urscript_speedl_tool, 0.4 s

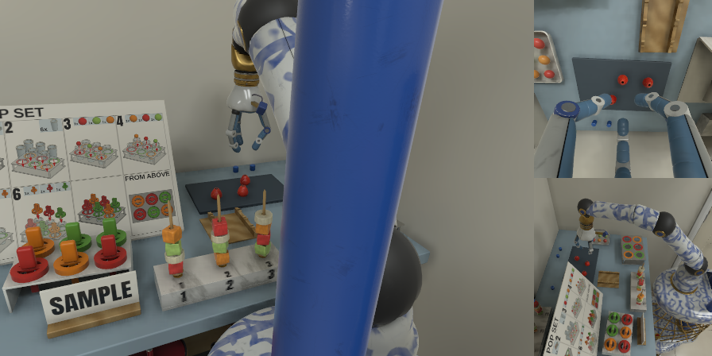R -43 280 864, -1 100 4, -100 -2 7, 39, tips 0 -28 147, 24 14 147, -24 14 147. Base. Camera 438, 2 40 92, 100 -5 0

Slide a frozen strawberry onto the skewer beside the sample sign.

speedl(in_tool([-0.136, -0.001, 0.168, -0.01, -0.03, 0.02]), a=5)
rq_move(185)
set_thumb([0.000, 0.000, 0.000])
set_index([0.000, 0.000, 0.000])
set_middle([0.000, 0.000, 0.000])
set_base([0.000, 0.000, 0.000])
